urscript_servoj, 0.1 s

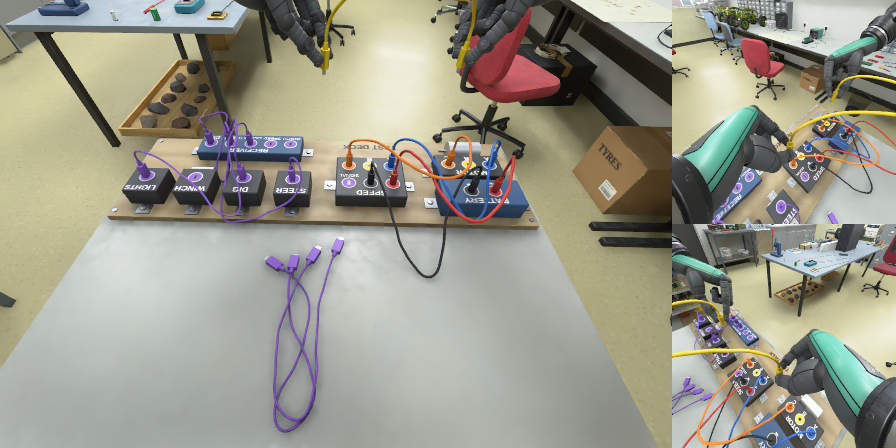R joints 94 47 -58 73 108 -78 9, 603 -177 233, -28 48 -83, 88 47 -2, 0, tips 13 36 125, 16 58 126, 7 45 64, -10 43 56, -22 42 52. L joints 107 38 -80 81 114 -58 23, 591 22 236, -27 -52 -81, -88 48 -2, 0, tips 15 -37 124, 16 -57 127, 7 -44 63, -10 -43 56, -22 -42 51. Torso joints 197. Base. Head 0 40. Camera 163 0 398, 64 0 -77, 0 -100 0
servoj([1.6334, 0.8216, -1.0080, 1.2780, 1.8854, -1.3570, 0.1570]) # right
rq_move(254) # right
set_thumb([0.013, 0.036, 0.125]) # right
set_index([0.016, 0.058, 0.126]) # right
set_middle([0.007, 0.045, 0.064]) # right
set_ring([-0.010, 0.043, 0.056]) # right
set_little([-0.022, 0.042, 0.052]) # right
servoj([1.8627, 0.6717, -1.4002, 1.4143, 1.9822, -1.0106, 0.4010]) # left
rq_move(255) # left
set_thumb([0.015, -0.037, 0.124]) # left
set_index([0.016, -0.057, 0.127]) # left
set_middle([0.007, -0.044, 0.063]) # left
set_ring([-0.010, -0.043, 0.056]) # left
set_little([-0.022, -0.042, 0.051]) # left
set_torso([0.197])
set_base([0.000, 0.000, 0.0000])
set_head([0.0004, 0.6967])

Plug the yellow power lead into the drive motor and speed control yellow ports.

servoj([1.6118, 0.8257, -1.0040, 1.2099, 1.8847, -1.3679, 0.1072]) # right
rq_move(255) # right
set_thumb([0.015, 0.045, 0.122]) # right
set_index([0.017, 0.048, 0.123]) # right
set_middle([0.007, 0.045, 0.063]) # right
set_little([-0.021, 0.041, 0.051]) # right
servoj([1.8393, 0.6312, -1.4240, 1.4182, 1.9189, -0.9161, 0.4808]) # left
set_thumb([0.016, -0.047, 0.121]) # left
set_index([0.018, -0.046, 0.124]) # left
set_little([-0.021, -0.042, 0.051]) # left
set_head([0.0031, 0.6955])
